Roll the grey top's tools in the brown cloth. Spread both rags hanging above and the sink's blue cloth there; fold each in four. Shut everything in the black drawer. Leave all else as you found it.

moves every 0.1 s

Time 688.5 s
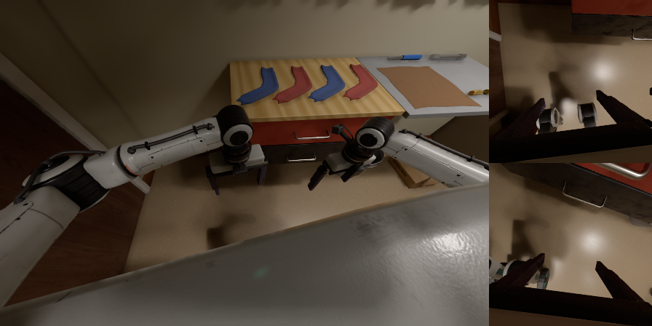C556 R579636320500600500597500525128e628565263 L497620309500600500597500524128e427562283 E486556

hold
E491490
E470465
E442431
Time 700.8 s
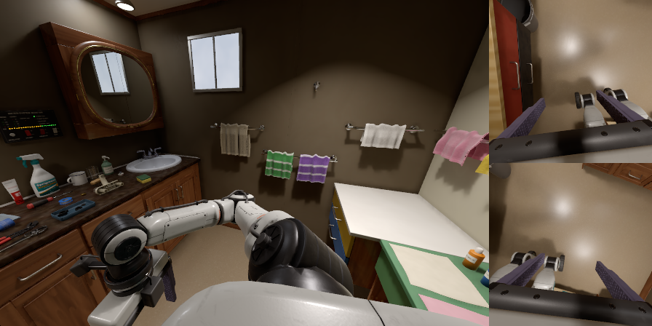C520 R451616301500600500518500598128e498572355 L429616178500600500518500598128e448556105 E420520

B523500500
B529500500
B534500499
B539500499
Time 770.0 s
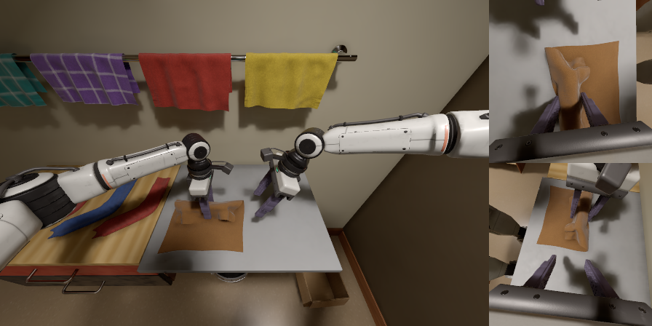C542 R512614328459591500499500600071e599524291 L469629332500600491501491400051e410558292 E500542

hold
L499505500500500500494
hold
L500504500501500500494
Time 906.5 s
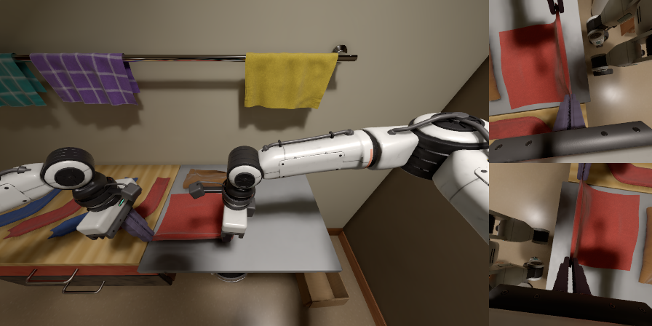C542 R488614303481598497499503600009e575535300 L434614302514599497501497400003e369549251 E500542

R500491518498501501500 L499491518498500500500
R500494520498500502500 L499493520498500500500
R500495521498500502500 L500495521498500500500
R500495521498500502500e500499500 L500496521498500500500e504502510
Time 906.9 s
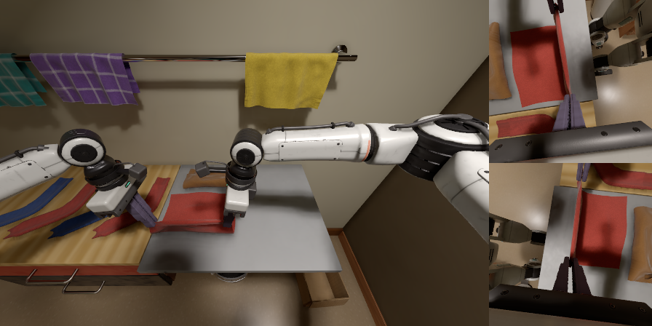C542 R488611311478597493500507600009e576535300 L433611311515599494501493400003e373550259 E500542

R499496520498500502500e498499500 L499496520498500501500e510501518
R500500520 L500499520498500501500
R500503521499500501500 L500503521498500500500
R500504521498501502500 L499505521498500500500
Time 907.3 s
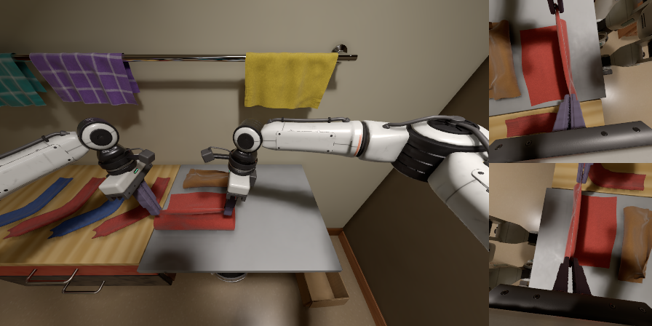C542 R488611321476597490499510600009e574536301 L433611320515598490501490401003e377551266 E500542

R500506520498501502500 L499506520498500501500
R500507520498500502500 L500507520
R500508520498500502500 L500508520499500500500
R500509519 L499509519498500500500
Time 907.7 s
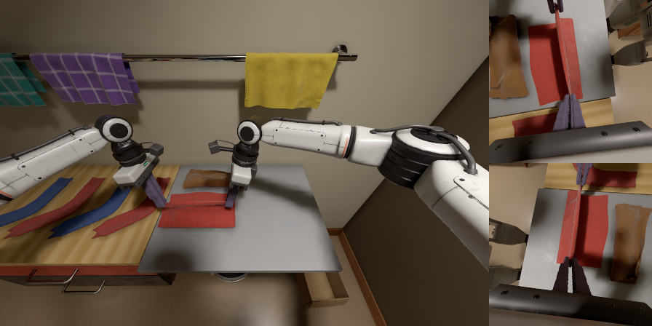C542 R488614330473595487499513599009e572541301 L433614329515598487501486401003e383553273 E500542

R500512517499501501500 L499511518
R500514516498501502500 L500513516499500500500
R500515516 L500515515499500500500
R500516515499500501500 L499517514499499501500
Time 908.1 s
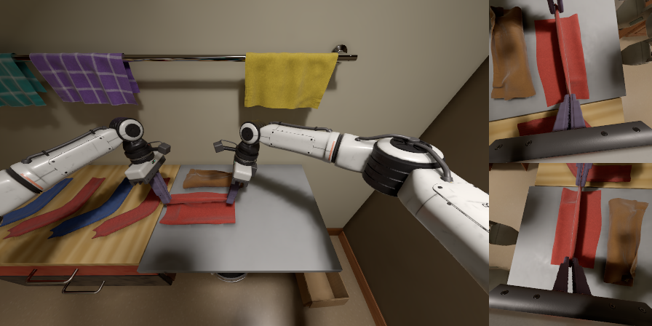C542 R488621337471594485500516599009e567545301 L433620336515598484501484401003e389555279 E500542

R500517513499500501500 L499517513
R500517510e490507499 L500517510500500500500
R500516507e492505499 L500516507
R500512505500501500500 L500513505500500500500
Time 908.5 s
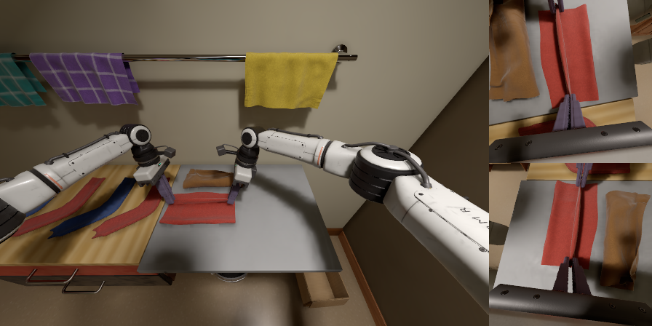C542 R488628340470594483499517599009e562549300 L433628340515597483501483401003e394558282 E500542

R501510504 L500510504
R500506503500500500500 L499506502500500501500
R500502501
hold
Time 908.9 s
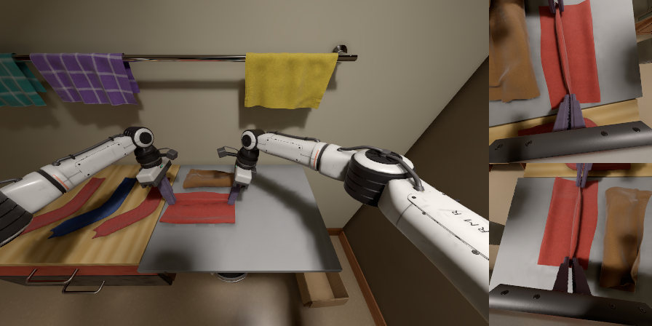C542 R488630341470594483499518598009e560551300 L433630341514598483501483402003e395559283 E500542

L500499500500500500500
hold
hold
hold
R500499501500500500503 L500500501500500500508
